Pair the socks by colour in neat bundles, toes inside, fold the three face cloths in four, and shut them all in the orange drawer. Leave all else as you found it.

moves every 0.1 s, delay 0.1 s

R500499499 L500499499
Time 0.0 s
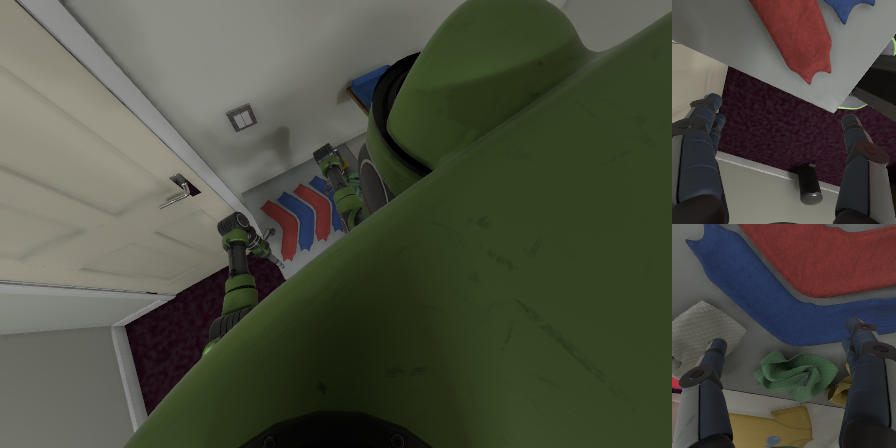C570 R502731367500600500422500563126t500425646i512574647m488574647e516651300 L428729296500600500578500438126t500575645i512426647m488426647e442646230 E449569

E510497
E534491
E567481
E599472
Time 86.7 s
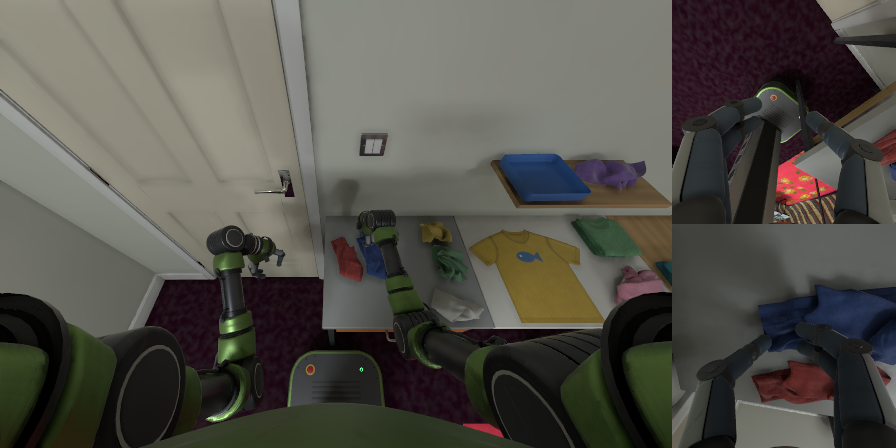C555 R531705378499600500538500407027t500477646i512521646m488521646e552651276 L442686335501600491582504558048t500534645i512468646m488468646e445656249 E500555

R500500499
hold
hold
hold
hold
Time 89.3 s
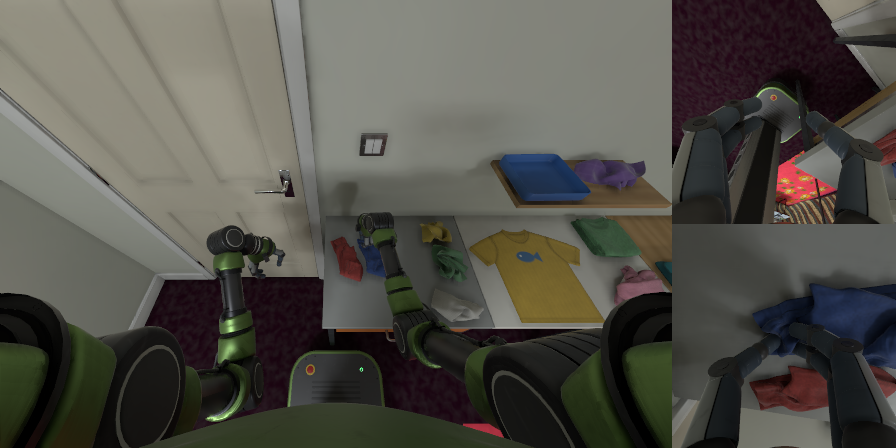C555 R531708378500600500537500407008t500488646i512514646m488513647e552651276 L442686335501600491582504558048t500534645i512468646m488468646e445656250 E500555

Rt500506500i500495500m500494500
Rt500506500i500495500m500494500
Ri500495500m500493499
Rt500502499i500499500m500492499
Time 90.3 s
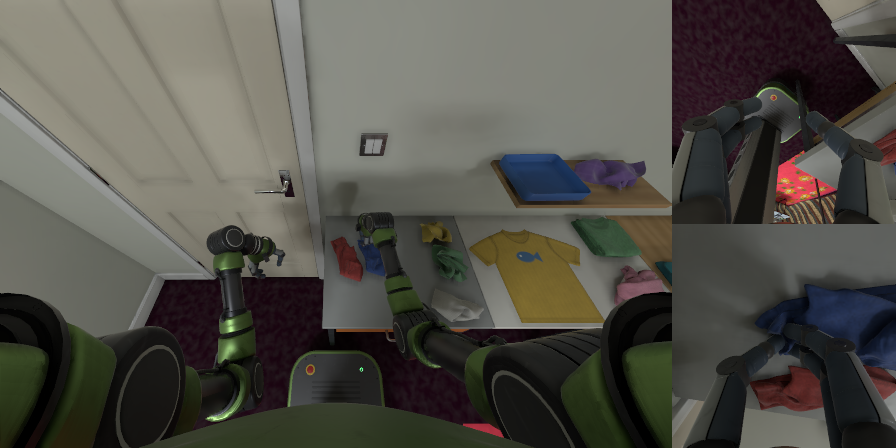C555 R531708378500600500537500407000t500494646i512507646m488507647e552651276 L442686335501600491582504558048t500534645i512468646m488468646e445656250 E500555

R500502498
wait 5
R501502499
hold
hold
R500503499
hold
hold
R501499498
R501495496501500500500
R502490495503500501500
R502485494504500501500
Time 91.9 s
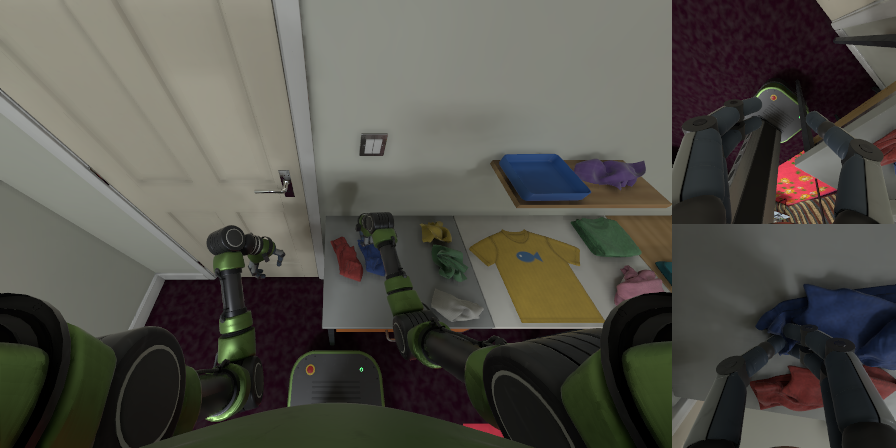C555 R531708378500600500537501407000t500494646i512507646m488507647e552652275 L442686335501600491581504558048t500534645i512468646m488468646e445656250 E500555

R502481493505500502500
R502479492505500502500
R503480490505500502500
R504480489506500502500
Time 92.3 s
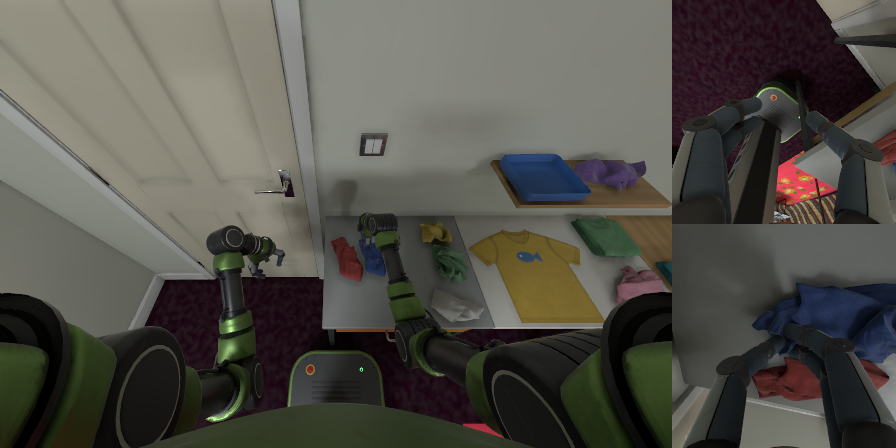C555 R531703376498600505537505407000t500494646i512507646m488507647e553653271 L442686335501600491582504558048t500534645i512468646m488468646e445656250 E500555

R504481487506500502500
R505481486506500502500
R506482484506500503500
R506484483507500503500
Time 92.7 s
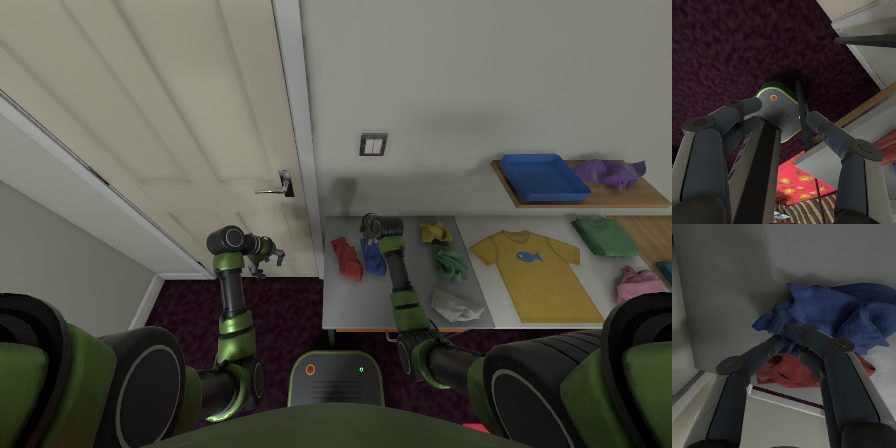C555 R532697372496599512537512408000t500494646i512507646m488507647e554654265 L442686335501600491581504558048t500534645i512468646m488468646e445656250 E500555

R506485482507500503500
R506487481507500503500
R506489480508501503500
R506491479508501503500
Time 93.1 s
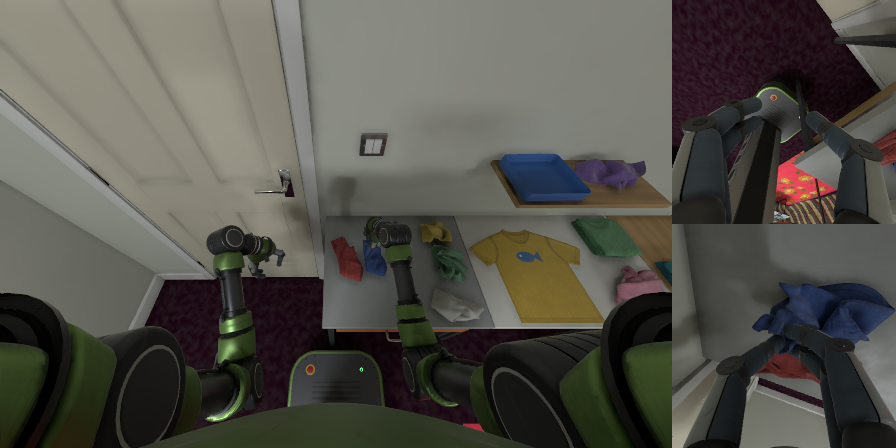C555 R534692367492598519536521409000t500494646i512507646m488507647e555655256 L442686335501600491582504558048t500534645i512468646m488468646e445656250 E500555

R505493479508501503500
R505494480508501503500
R504495483506501502500
R504496487505501502500
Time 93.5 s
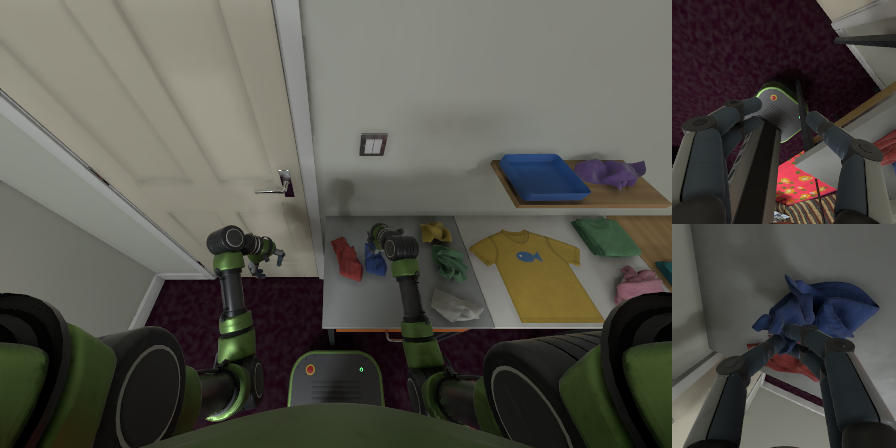C555 R536689361489595528534530411000t500494646i512507646m488507647e557656245 L442686335501600491582504558048t500534645i512468646m488468646e445656250 E500555

R502497492
R501499495
hold
hold
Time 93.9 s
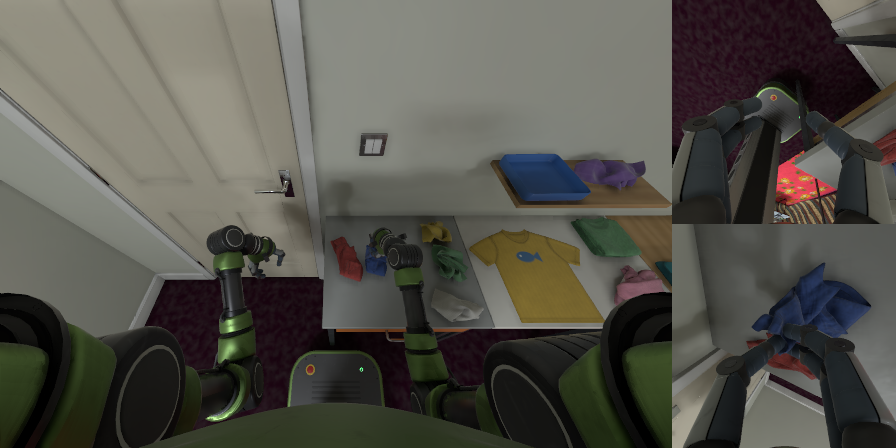C555 R537688358488594532533534412000t500494646i512507646m488507647e557656240 L442686335501600491581504558048t500534645i512468646m488468646e445656250 E500555

hold
hold
hold
hold
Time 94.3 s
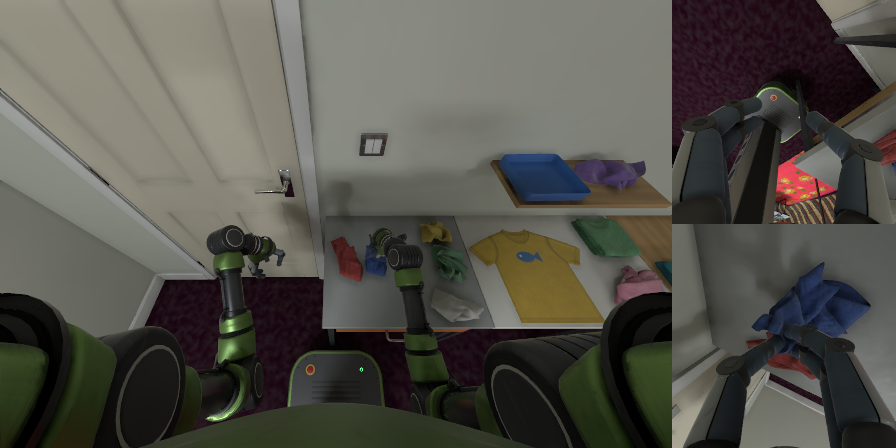C555 R537688358488594532533534412000t500494646i512507646m488507647e557656239 L442686335501600491582504558048t500534645i512468646m488468646e445656250 E500555

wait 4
R500500496501500500500
R499501493502501500500
R499502488503502501500
R498503485505503501500
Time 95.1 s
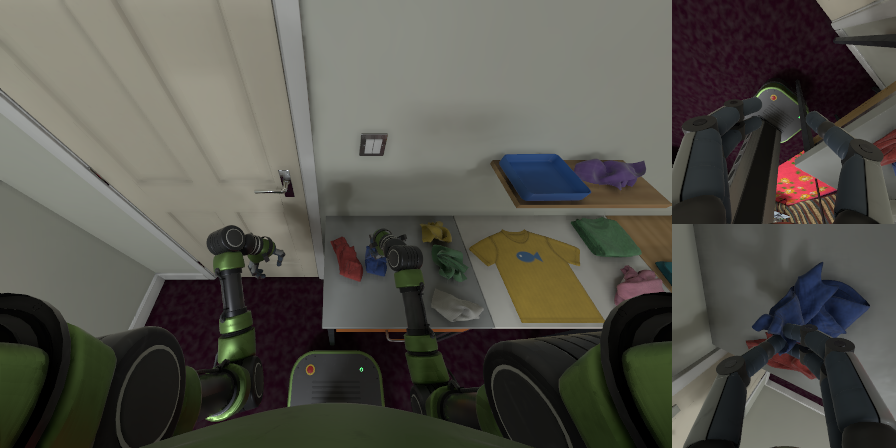C555 R537688357488594533533535412000t500494646i512507646m488507647e557656238 L442686335501600491581504558048t500534645i512468646m488468646e445656250 E500555

R498504483506503501500
R498504482507504501500
R499505482507504502500
R499506482507504502500
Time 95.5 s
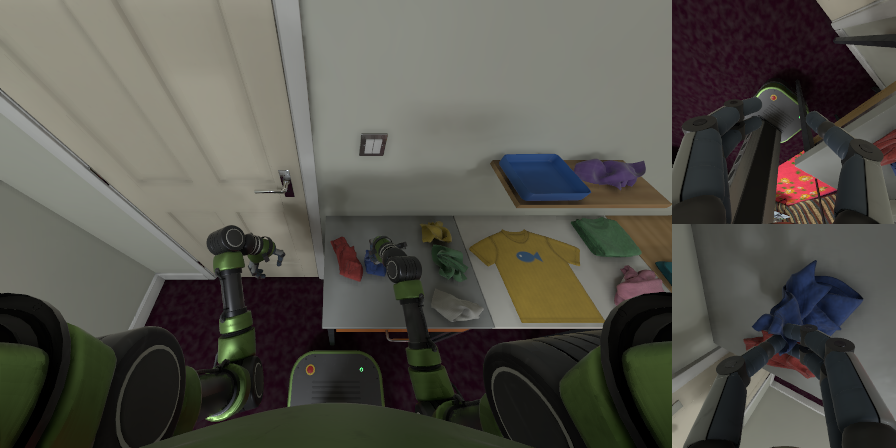C555 R536690352488592539529540413000t500494646i512507646m488507647e558654230 L442686335501600491581504558048t500534645i512468646m488468646e445656250 E500555

R499508482507503502500
R500509483507503501500
R501510484506503501500
R501510486506502501500
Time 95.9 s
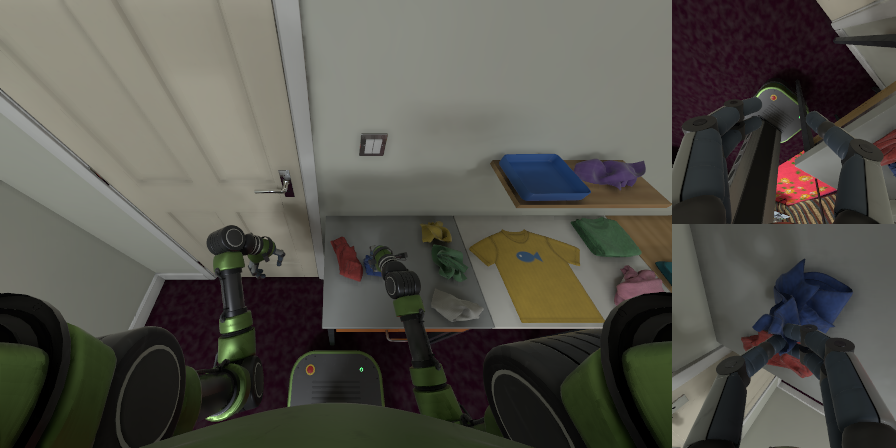C555 R536692347488588547525548416000t500494646i512507646m488507647e561652220 L442686335501600491581504558048t500534645i512468646m488468646e445656250 E500555

R501508488505502501500
R501507490
hold
R500502496501500500500
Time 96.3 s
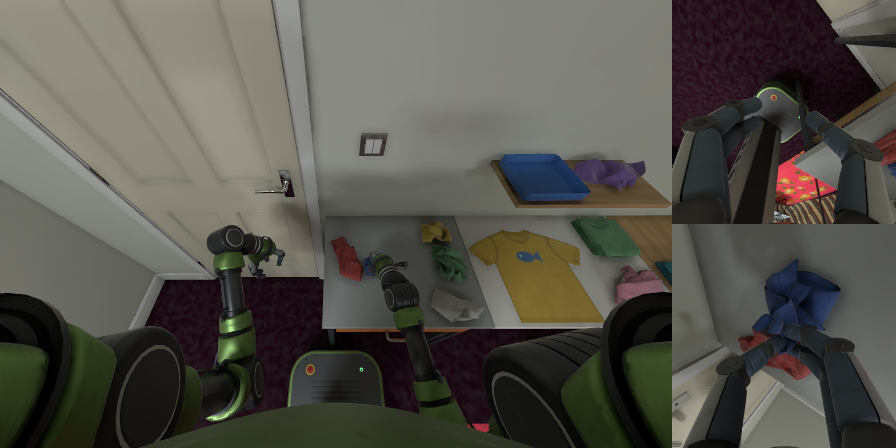C555 R536695344488585551522552418000t500494646i512507646m488507647e562650216 L442686335501600491581504558048t500534645i512468646m488468646e445656250 E500555

hold
hold
hold
R503500498500499500500
